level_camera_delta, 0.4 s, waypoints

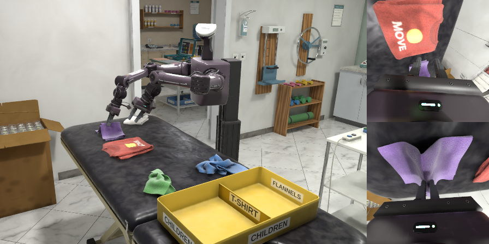R -465 664 1985, -36 91 -20, 48 0 -88, 9. L -273 561 1774, -56 83 -1, -73 -50 -46, 34. Base. Camera 1576, 0 31 95, 100 -2 0

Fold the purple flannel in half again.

R503483495500500499496 L503498499518472501500
